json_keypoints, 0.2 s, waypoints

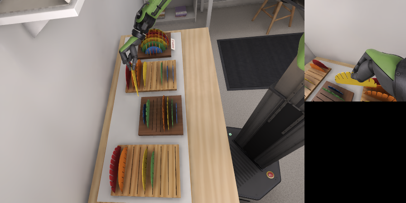R 407 -541 227, 30 57 -76, 87 -50 -3, 0, tips 15 38 124, 17 50 125, 6 44 66, -10 41 59. Base. Camera 561 48 843, -18 -51 -84, -83 54 -15
{"arm": {"points": [370.7, -609.6, 318.8, 398.4, -535.8, 227.7, 415.7, -545.8, 227.1], "thumb": [15.5, 37.7, 124.2], "index": [16.8, 50.2, 125.1], "middle": [6.1, 44.5, 66.3], "ring": [-9.8, 41.5, 59.0]}, "base": [0.0, 0.0, 0.000]}

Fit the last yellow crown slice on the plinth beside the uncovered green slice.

{"arm": {"points": [379.1, -593.5, 313.8, 406.4, -518.6, 223.5, 423.8, -528.5, 222.9], "thumb": [17.0, 45.6, 121.6], "index": [17.0, 48.5, 124.2], "middle": [6.1, 43.5, 67.1], "ring": [-9.8, 41.5, 59.8]}}
